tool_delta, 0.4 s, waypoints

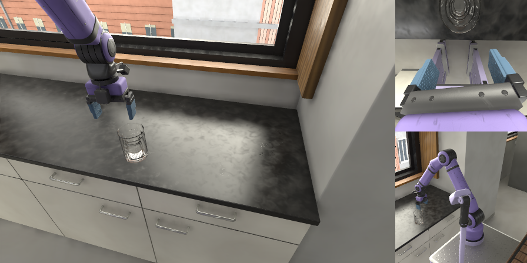R -246 346 545, 1 100 0, 100 -1 -4, 94. Camera 578, 0 61 79, 100 0 0

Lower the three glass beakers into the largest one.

done
